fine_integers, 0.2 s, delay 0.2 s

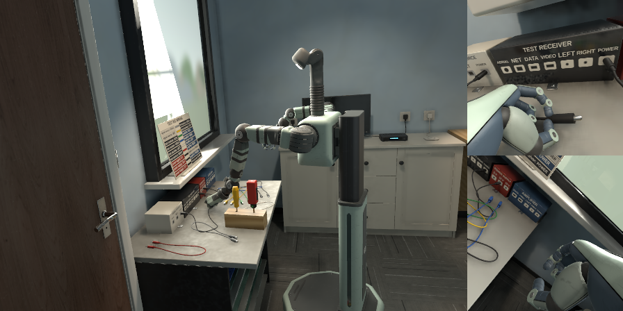R 480 -382 193, -3 17 -99, 98 17 0, 9, tips 15 24 90, 14 55 92, 5 37 62, -8 34 56. L 605 167 12, 44 -39 -81, -67 -74 -1, 0, tips 13 -31 90, 21 -42 91, 5 -38 53, -8 -36 47. Base. Camera -387 1612 739, 48 -84 -25, -88 -47 -8
47967,-38189,19310,-19323,-23024,-1603,932,1475,2415,9027,1441,5516,9186,478,3697,6242,-838,3364,5563,60466,16732,1220,26105,-10096,8517,0,1321,-3096,9001,2094,-4237,9107,539,-3761,5276,-842,-3610,4700,0,0,0

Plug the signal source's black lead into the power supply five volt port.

47972,-38204,19298,-19326,-23027,-1598,933,1481,2408,9028,1431,5521,9160,473,3717,6254,-838,3363,5585,60647,16293,430,25977,-10210,8597,0,1545,-3657,8704,1696,-3838,8814,539,-3762,5371,-837,-3535,4756,12,0,-2
